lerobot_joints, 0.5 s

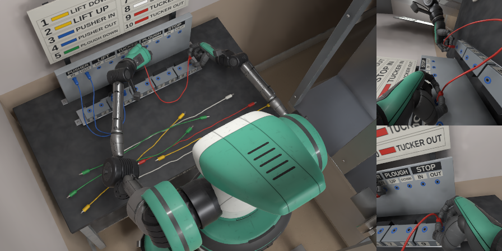R joints 18 31 -12 84 62 -40 25, 593 -220 76, 23 71 -67, 96 -26 6, 2, tips 18 34 106, 19 58 108, 6 46 63, -10 44 55, -22 42 50. L joints 50 9 -38 64 62 -45 -82, 663 -29 146, 67 -13 -73, 0 99 -17, 2, tips 22 -34 107, 20 -57 108, 6 -45 62, -10 -43 56, -22 -42 51. Torso joints 359. Base. Camera -141 326 1492, 31 -26 -91, -51 -86 7
{"right_j1.pos": 17.8, "right_j2.pos": 31.2, "right_j3.pos": -12.3, "right_j4.pos": 84.1, "right_j5.pos": 62.0, "right_j6.pos": -39.5, "right_j7.pos": 24.9, "right_grip.pos": 3, "right_thumb_x.pos": 18.1, "right_thumb_y.pos": 34.2, "right_thumb_z.pos": 106.4, "right_index_x.pos": 18.9, "right_index_y.pos": 57.6, "right_index_z.pos": 107.9, "right_middle_x.pos": 6.1, "right_middle_y.pos": 45.6, "right_middle_z.pos": 62.6, "right_ring_x.pos": -10.2, "right_ring_y.pos": 43.7, "right_ring_z.pos": 55.0, "right_little_x.pos": -22.2, "right_little_y.pos": 41.9, "right_little_z.pos": 50.1, "left_j1.pos": 49.6, "left_j2.pos": 8.6, "left_j3.pos": -38.0, "left_j4.pos": 64.2, "left_j5.pos": 61.8, "left_j6.pos": -45.0, "left_j7.pos": -81.5, "left_grip.pos": 2, "left_thumb_x.pos": 21.7, "left_thumb_y.pos": -33.9, "left_thumb_z.pos": 107.3, "left_index_x.pos": 19.9, "left_index_y.pos": -56.5, "left_index_z.pos": 108.1, "left_middle_x.pos": 6.2, "left_middle_y.pos": -44.8, "left_middle_z.pos": 62.2, "left_ring_x.pos": -10.3, "left_ring_y.pos": -43.4, "left_ring_z.pos": 56.0, "left_little_x.pos": -22.0, "left_little_y.pos": -41.8, "left_little_z.pos": 50.8, "t1.pos": 358.8, "forward.pos": 0.0, "left.pos": 0.0, "turn_left.pos": 0.0}

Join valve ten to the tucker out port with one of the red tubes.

{"right_j1.pos": 17.8, "right_j2.pos": 30.8, "right_j3.pos": -12.5, "right_j4.pos": 82.5, "right_j5.pos": 63.2, "right_j6.pos": -38.7, "right_j7.pos": 23.0, "right_grip.pos": 0, "right_thumb_x.pos": 19.7, "right_thumb_y.pos": 45.5, "right_thumb_z.pos": 99.7, "right_index_x.pos": 20.0, "right_index_y.pos": 48.3, "right_index_z.pos": 102.5, "right_middle_x.pos": 6.1, "right_middle_y.pos": 45.6, "right_middle_z.pos": 62.7, "right_ring_x.pos": -10.3, "right_ring_y.pos": 43.9, "right_ring_z.pos": 54.6, "right_little_x.pos": -21.6, "right_little_y.pos": 41.5, "right_little_z.pos": 50.8, "left_j1.pos": 51.2, "left_j2.pos": 7.5, "left_j3.pos": -37.6, "left_j4.pos": 60.8, "left_j5.pos": 63.1, "left_j6.pos": -44.8, "left_j7.pos": -83.6, "left_grip.pos": 0, "left_thumb_x.pos": 21.6, "left_thumb_y.pos": -51.1, "left_thumb_z.pos": 96.5, "left_index_x.pos": 21.2, "left_index_y.pos": -41.6, "left_index_z.pos": 98.7, "left_middle_x.pos": 6.3, "left_middle_y.pos": -45.3, "left_middle_z.pos": 61.7, "left_ring_x.pos": -10.4, "left_ring_y.pos": -43.6, "left_ring_z.pos": 55.9, "left_little_x.pos": -22.0, "left_little_y.pos": -42.4, "left_little_z.pos": 50.0, "t1.pos": 358.7, "forward.pos": 0.0, "left.pos": 0.0, "turn_left.pos": 0.0}
